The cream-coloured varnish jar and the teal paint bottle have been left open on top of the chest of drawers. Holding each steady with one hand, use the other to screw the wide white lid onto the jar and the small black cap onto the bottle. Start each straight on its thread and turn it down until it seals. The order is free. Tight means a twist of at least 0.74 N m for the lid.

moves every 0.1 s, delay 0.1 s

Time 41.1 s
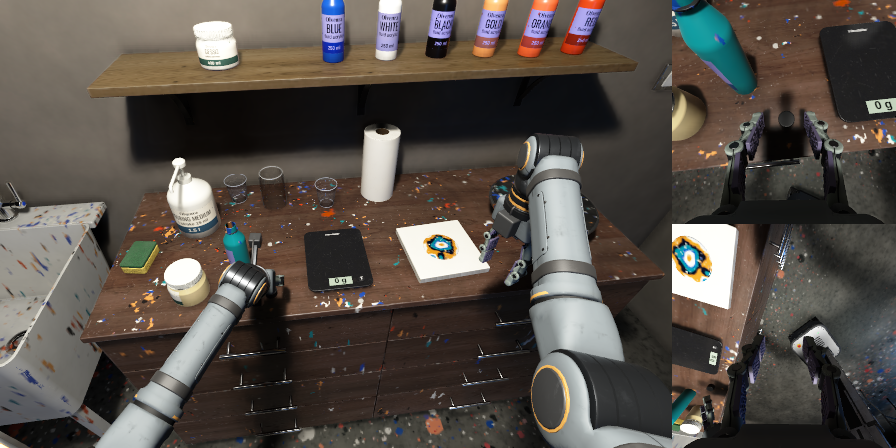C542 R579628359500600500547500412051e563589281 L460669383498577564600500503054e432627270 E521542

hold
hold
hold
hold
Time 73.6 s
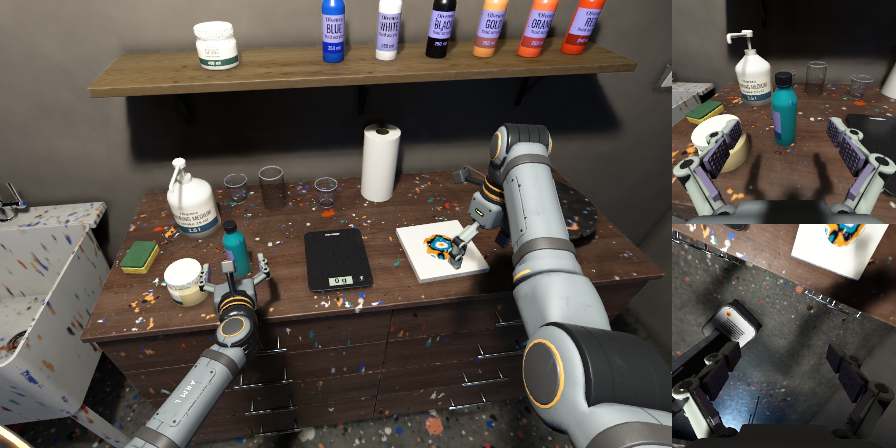C542 R570626365500600500589500546106e559582285 L445655385474518595596500527106e431629256 E521542

done
